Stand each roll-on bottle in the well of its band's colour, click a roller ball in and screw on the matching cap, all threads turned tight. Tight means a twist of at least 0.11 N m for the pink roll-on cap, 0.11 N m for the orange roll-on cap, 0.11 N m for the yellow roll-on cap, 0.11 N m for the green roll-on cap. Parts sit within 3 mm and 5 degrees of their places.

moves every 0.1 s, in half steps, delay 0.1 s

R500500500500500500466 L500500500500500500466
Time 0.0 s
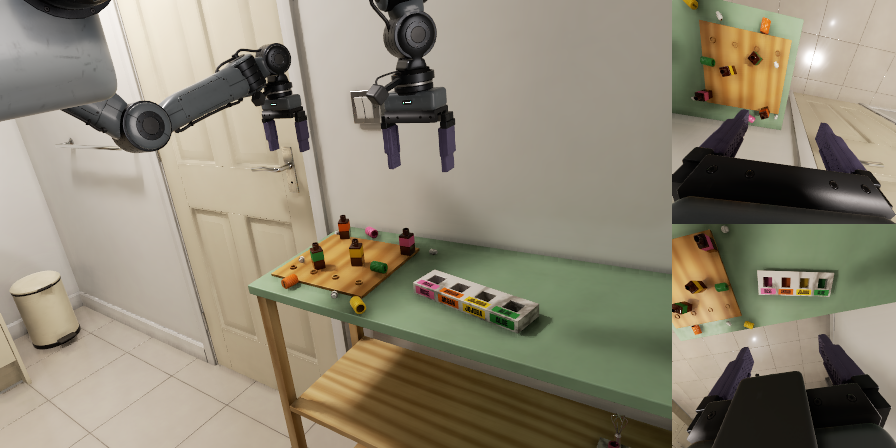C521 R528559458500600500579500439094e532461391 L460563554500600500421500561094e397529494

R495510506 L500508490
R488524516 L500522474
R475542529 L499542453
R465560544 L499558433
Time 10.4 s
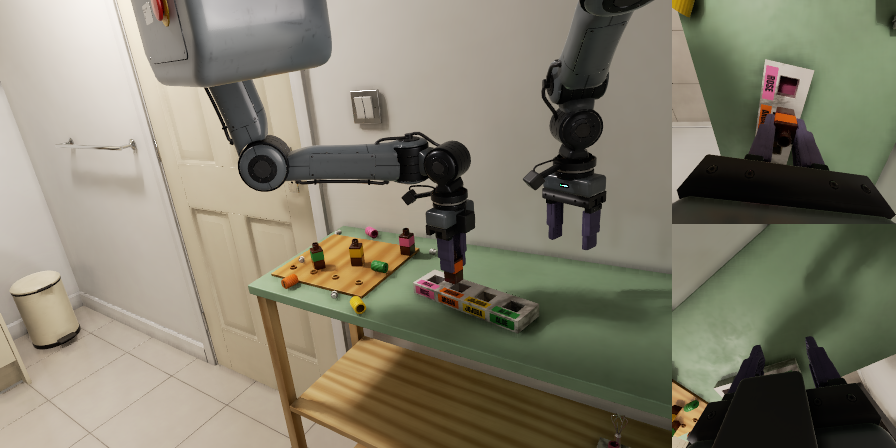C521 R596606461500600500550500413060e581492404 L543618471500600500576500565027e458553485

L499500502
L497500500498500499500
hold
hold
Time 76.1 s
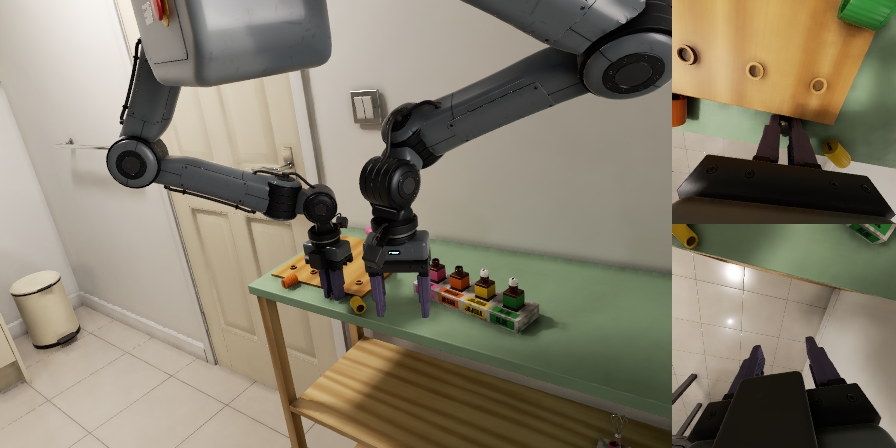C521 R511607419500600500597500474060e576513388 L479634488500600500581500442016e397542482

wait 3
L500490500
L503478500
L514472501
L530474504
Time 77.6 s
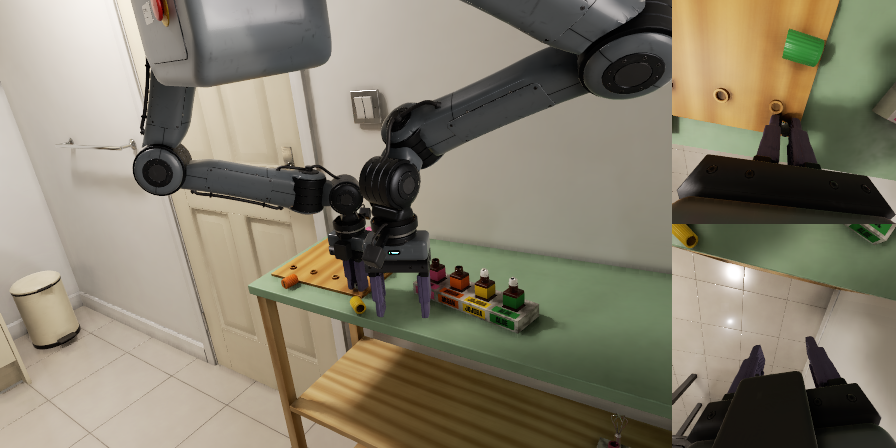C521 R511607419500600500597500474060e576513388 L493631490500600500581500442015e407548483

hold
hold
L500500500500500500519
hold
hold
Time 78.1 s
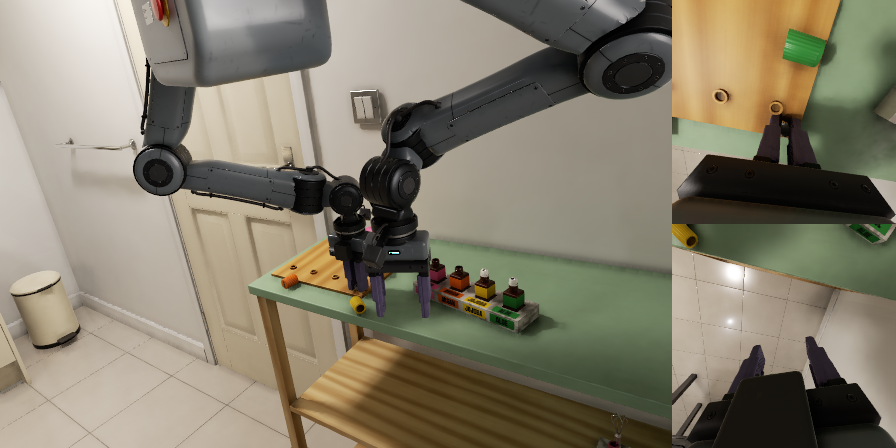C521 R511607419500600500597500474060e576513388 L493632490500600500581500442015e407548483

hold
hold
hold
hold
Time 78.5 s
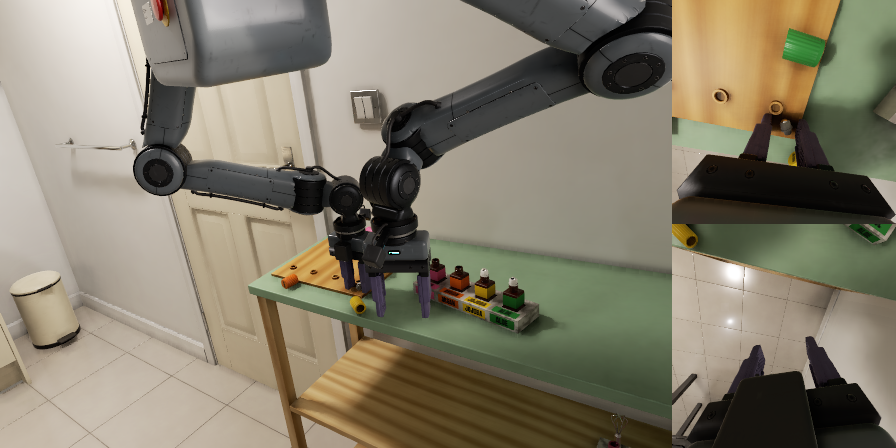C521 R511607419500600500597500474060e576513388 L493632490500600500581500442034e407548483

hold
L500484500
L500468500499498502500
L499468502498488503500
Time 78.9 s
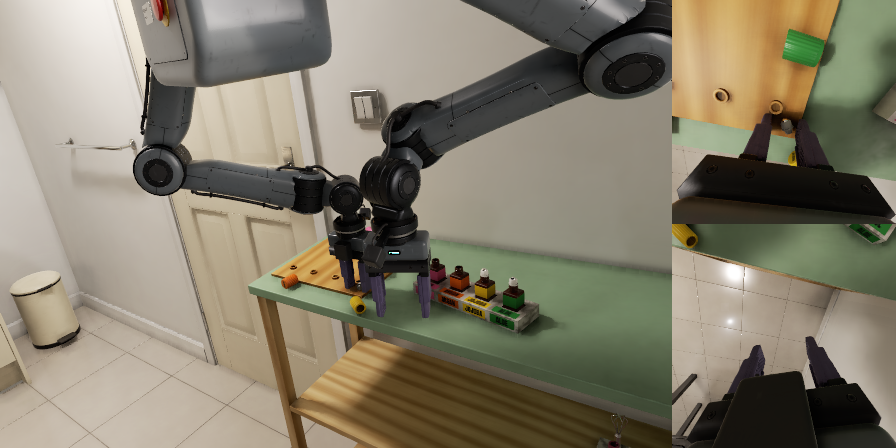C521 R511607419500600500597500474060e576513388 L493630490500600500581500442034e407547483

L502476504496480502497
L502484507495472503500
L501492506493468505500
L502494507493466502500
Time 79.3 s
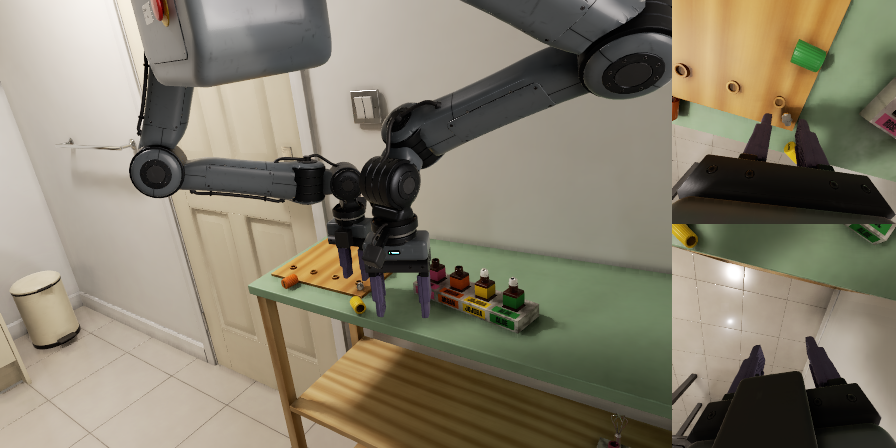C521 R511607419500600500597500474060e576513388 L493625491498600497589500454034e408547476

L501496508493466502500
L502496507493468502500
L502496507493470502500
L502496507496478502500
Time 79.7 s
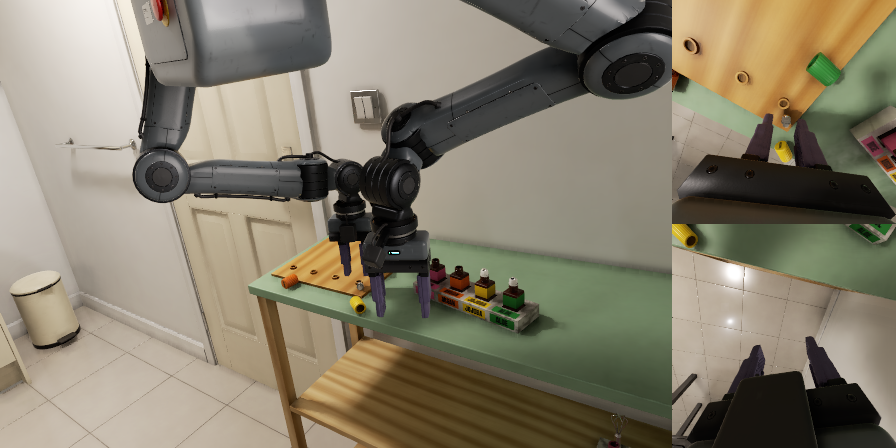C521 R511607419500600500597500474060e576513388 L493624492498600491598500478031e412547467

L502498504497488500500
L502498501500494500500
L500500500500498500500
hold
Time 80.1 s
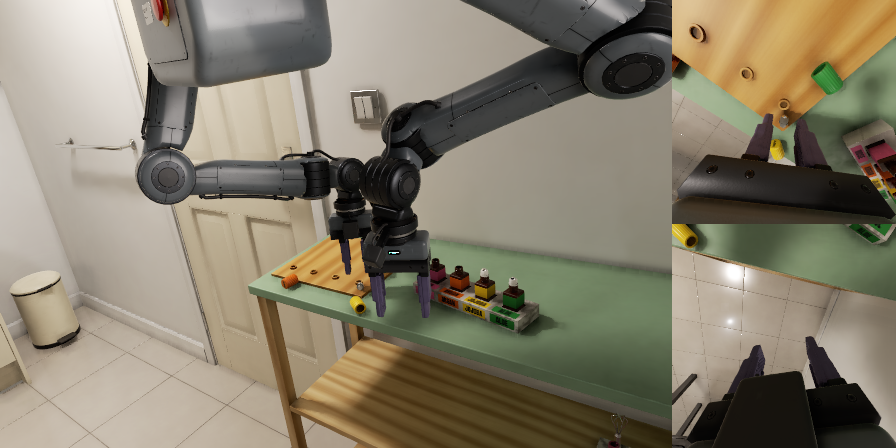C521 R511607419500600500597500474060e576513388 L494623493499599488599500490031e415547463

hold
hold
hold
hold
L501512498
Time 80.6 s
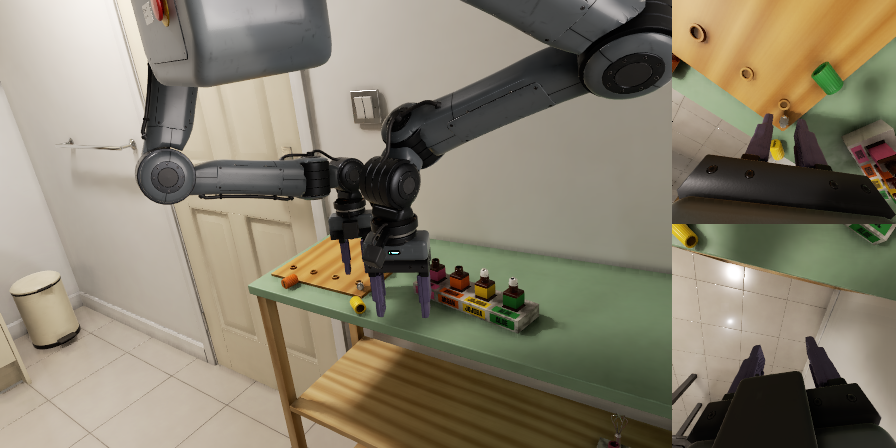C521 R511607419500600500597500474060e576513388 L494623493499599488599500489031e415547463

L503526500
L503532500
L501530498500500500468
L500524500
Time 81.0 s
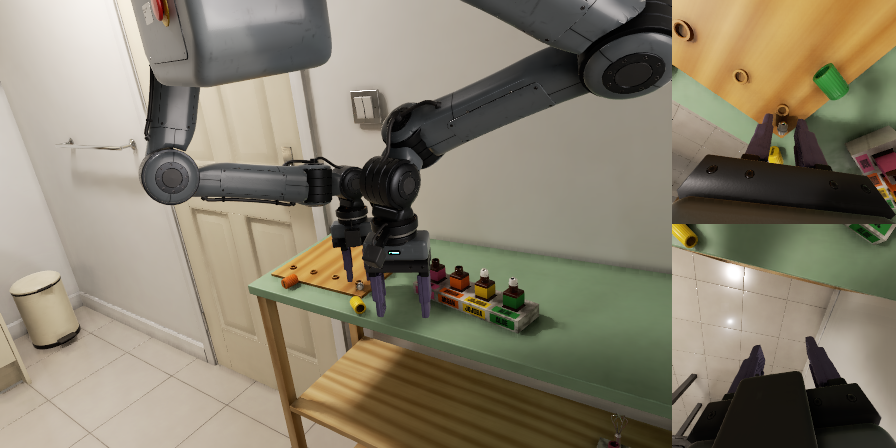C521 R511607419500600500597500474060e576513388 L494629493499599488599500489031e416548463

L500514500
L500506500e505500494
hold
hold
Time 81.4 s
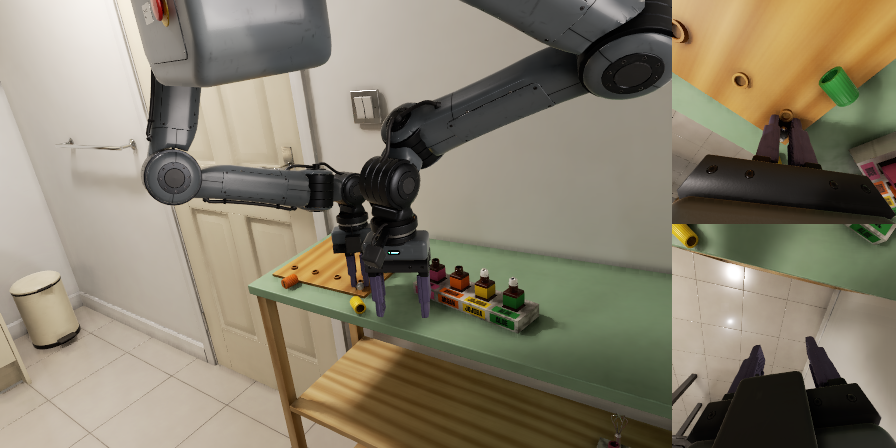C521 R511607419500600500597500474060e576513388 L494631493499599488599500489016e417548463

hold
L501480498500502500500
L504456498501506498500
L511438496504518498500
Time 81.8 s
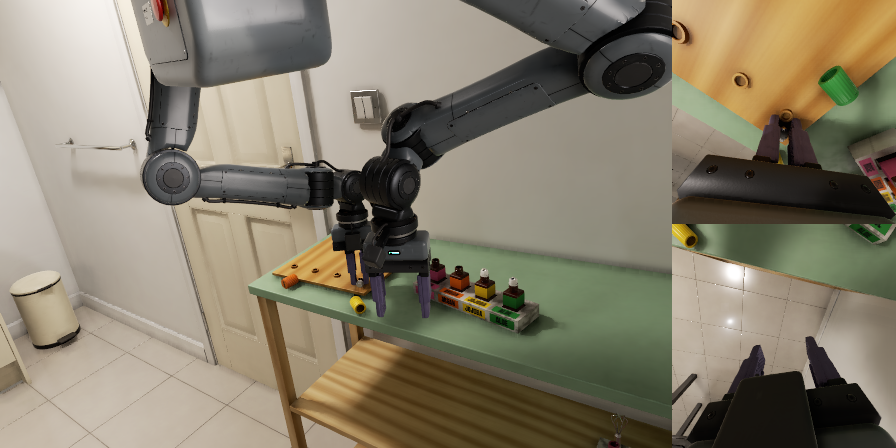C521 R511607419500600500597500474060e576513388 L495627493499599489599500487016e415548463

L516432492506530499500
L519440492506536499500
L521450493506538499500
L522466492505538497500
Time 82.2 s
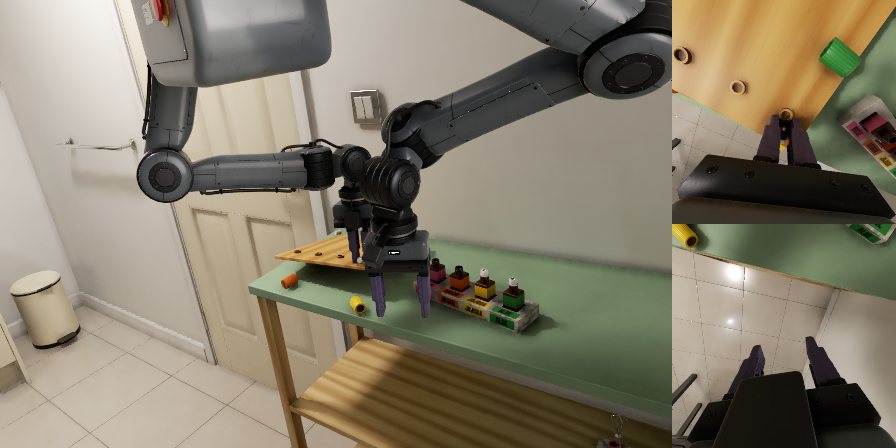C521 R511607419500600500597500474060e576513388 L498614491497600492593499462016e413549471

L520480491508536496500
L518494494507536498500
L520500491505536497500
L521502489505536497500
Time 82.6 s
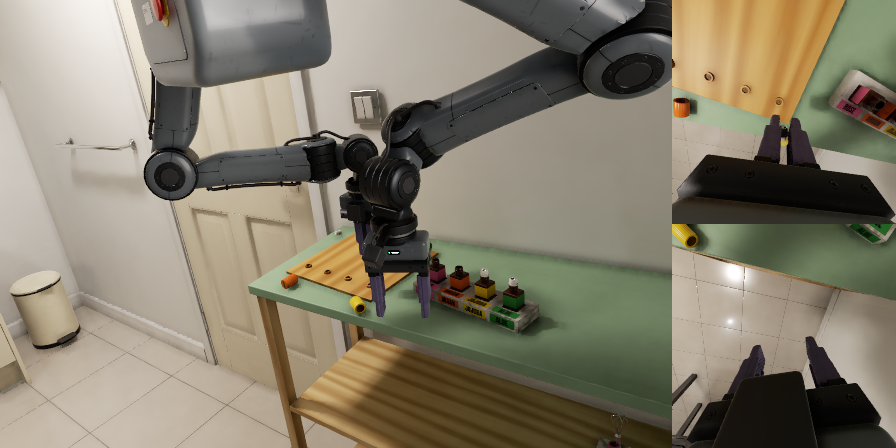C521 R511607419500600500597500474060e576513388 L502611489498600498581500441014e413550478

L520502491504536495500
L522500492504536495500
L520500491504536495500
L520500491504536495500
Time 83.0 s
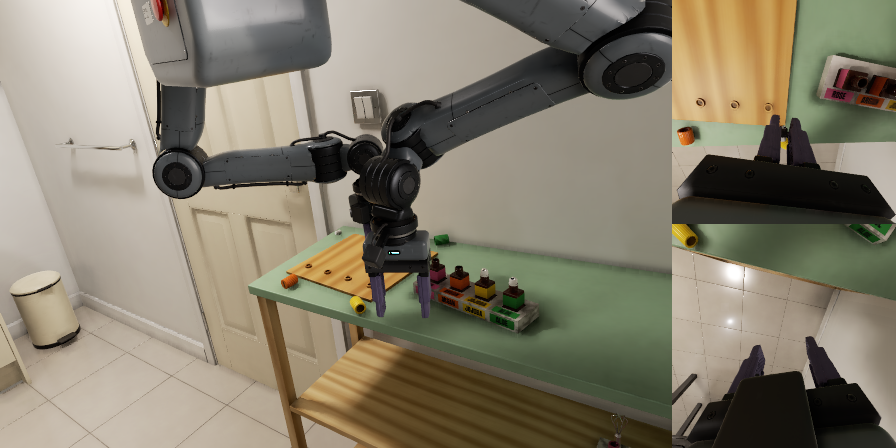C521 R511607419500600500597500474060e576513388 L507611487502600502561500421014e415551484

L521500489502536494500
L521500489502536494500
L520500491502536494500
L521500489502536491500
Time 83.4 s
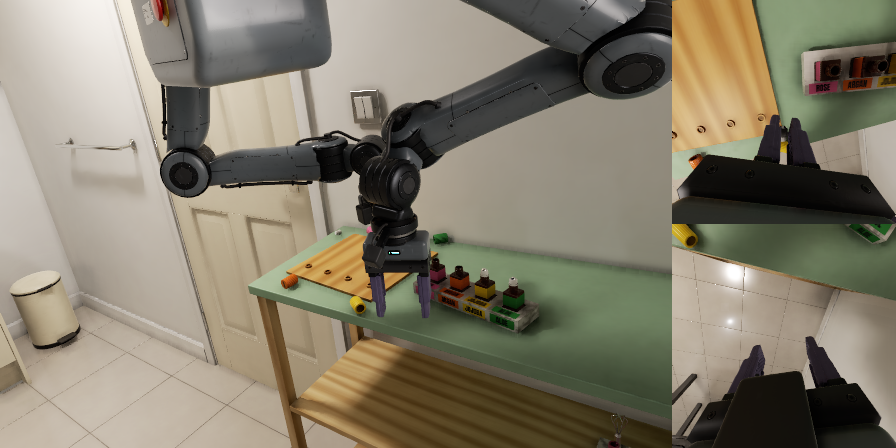C521 R511607419500600500597500474060e576513388 L512611485507600503537500407014e418551488

L523500487501534488500
L523498490503528487500
L525498491504524482500
L526498490501520476500e491488559
